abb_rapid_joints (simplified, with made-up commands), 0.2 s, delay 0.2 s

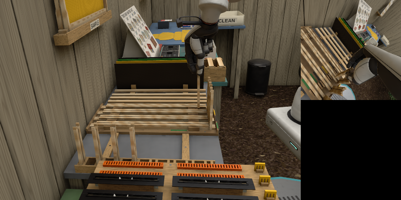R joints 2 -9 118 -62 86 65, 464 -138 193, -8 3 -100, 14 -99 -4, 16, tips 22 48 176, 33 80 176, 9 90 178, -15 61 79, -31 59 72. Torso joints 402. Base. Camera 703 847 537, -5 -91 -42, -100 8 -5
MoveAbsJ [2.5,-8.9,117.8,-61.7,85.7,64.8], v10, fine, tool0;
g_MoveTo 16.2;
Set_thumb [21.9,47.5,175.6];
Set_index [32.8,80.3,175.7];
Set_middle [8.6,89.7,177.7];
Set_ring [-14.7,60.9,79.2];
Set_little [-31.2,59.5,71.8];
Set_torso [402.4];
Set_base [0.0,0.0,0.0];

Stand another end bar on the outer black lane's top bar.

MoveAbsJ [8.7,-18.7,128.0,-60.5,78.3,65.1], v300, fine, tool0;
g_MoveTo 1.4;
Set_thumb [20.5,58.6,172.5];
Set_index [32.9,81.1,175.6];
Set_middle [8.3,78.9,173.7];
Set_ring [-14.7,60.7,79.2];
Set_little [-30.2,58.9,72.2];
Set_base [-0.1,0.0,0.0];
